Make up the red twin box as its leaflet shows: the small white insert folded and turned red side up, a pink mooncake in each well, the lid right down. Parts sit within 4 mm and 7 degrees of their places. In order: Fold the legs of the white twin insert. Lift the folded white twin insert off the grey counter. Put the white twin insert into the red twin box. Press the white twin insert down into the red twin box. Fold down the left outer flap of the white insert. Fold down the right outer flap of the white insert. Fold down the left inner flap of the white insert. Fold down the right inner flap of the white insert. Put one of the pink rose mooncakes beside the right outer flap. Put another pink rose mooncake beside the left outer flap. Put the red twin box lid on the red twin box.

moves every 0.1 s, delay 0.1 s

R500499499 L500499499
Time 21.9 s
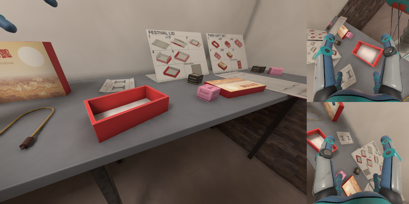C529 R537448315441546567572492569126t500427623i572500623m500572623r428500623e621472289 L448477308583554509517491402126t500573623i573500623m500427623r427500623e378500260 E492529

R500496499e503496498 L500496499
R500491499e506487494 L500491499e498490498
R501483498e508479492 L500483499e496481496
R501477498e508473492 L500477498e496475497
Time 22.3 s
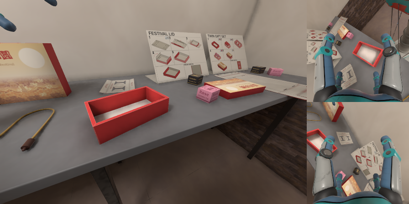C529 R537448315441546567572492569126t500427623i572500623m500572623r428500623e622472288 L448477308583554509517491402126t500573623i573500623m500427623r427500623e377500260 E492529

R500473499e505470494 L500473498e497473499
R500475499e504472495 L500475500e498475499
R500479499e504477495 L500478500e499478499
R500480499e503479496 L501480499e499480499
